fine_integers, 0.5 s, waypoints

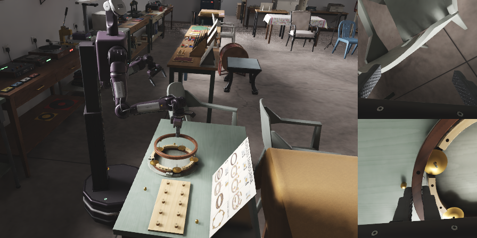R 401 -411 102, 1 1 -100, -32 -95 -1, 14. L 399 319 195, 46 13 -88, -78 -41 -47, 110. Base. Camera 62 -1893 973, 20 87 -45, 98 -21 3
40131,-41062,10168,-30909,5040,-90,1411,39890,31872,19493,-23193,14462,-4612,11000,0,0,0

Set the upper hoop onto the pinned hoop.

39699,-41537,9944,-30934,5560,24,32,39919,31901,19471,-23218,14474,-4582,11000,10,24,1
